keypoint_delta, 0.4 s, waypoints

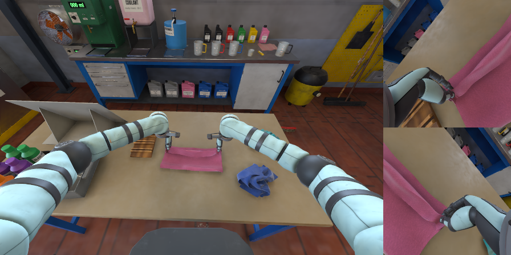R 139 608 419, -2 92 -38, 5 38 92, 0, tips 16 40 102, 19 48 105, 7 42 103. L -118 608 434, -2 92 -39, -5 -39 -92, 0, tips 14 -37 104, 18 -48 105, 2 -41 103. Base. Head 0 45. Camera 1499, 0 73 69, 100 0 0

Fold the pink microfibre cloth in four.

R501511507499498495499499495t501527482i497476486m498493495 L500512507500497495500498495t504467479i498526486m502507496 B500500500
